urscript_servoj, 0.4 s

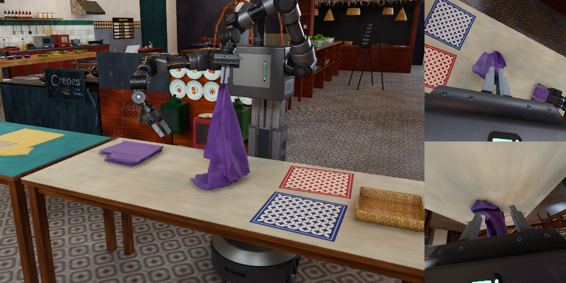R joints 86 48 -101 85 -55 33 32, 544 -258 178, -10 63 -77, -98 -18 -2, 62. L joints 145 -1 -120 108 -60 20 32, 516 55 447, 45 12 -89, 31 -95 2, 6. Torso joints 805. Base. Camera 1982 888 689, -82 -50 -29, -52 85 0
servoj([1.5042, 0.8329, -1.7602, 1.4781, -0.9608, 0.5828, 0.5672]) # right
rq_move(111) # right
servoj([2.5311, -0.0199, -2.0999, 1.8926, -1.0418, 0.3448, 0.5642]) # left
rq_move(241) # left
set_torso([0.805])
set_base([0.000, 0.000, 0.0000])

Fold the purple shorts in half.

servoj([1.4118, 0.9060, -1.7185, 1.5268, -0.8790, 0.5867, 0.6011]) # right
rq_move(118) # right
servoj([2.5638, -0.0322, -2.0683, 1.9687, -0.9916, 0.2771, 0.4990]) # left
rq_move(238) # left
set_torso([0.804])
set_base([0.000, 0.000, 0.0001])
